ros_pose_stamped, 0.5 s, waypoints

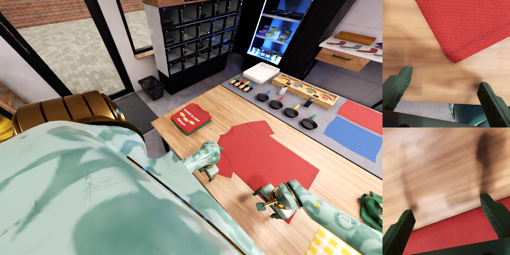R 384 -94 825, 0 0 -100, 19 98 0, 88. L 291 183 823, 0 0 -100, -19 -98 0, 88. Base. Head 49 52. Camera 83 57 1484, 41 47 -78, 75 -66 0
right_pose: {position: {x: 0.3835, y: -0.0943, z: 0.8247}, orientation: {x: 0.097, y: 0.995, z: 0.000, w: 0.001}}
right_gripper: {position: 0.0879}
left_pose: {position: {x: 0.2908, y: 0.1832, z: 0.8232}, orientation: {x: 0.995, y: -0.096, z: 0.000, w: 0.000}}
left_gripper: {position: 0.0879}
base: {forward: 0.0000, left: 0.0000, turn_left: 0.000}
head: {pan: 0.849, tilt: 0.901}

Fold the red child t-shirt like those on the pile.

right_pose: {position: {x: 0.3859, y: -0.1097, z: 0.8467}, orientation: {x: 0.260, y: 0.966, z: 0.002, w: -0.001}}
right_gripper: {position: 0.0779}
left_pose: {position: {x: 0.2981, y: 0.1794, z: 0.8432}, orientation: {x: 0.966, y: -0.257, z: 0.002, w: 0.004}}
left_gripper: {position: 0.0789}
base: {forward: 0.0000, left: 0.0003, turn_left: 0.000}
head: {pan: 0.838, tilt: 0.904}
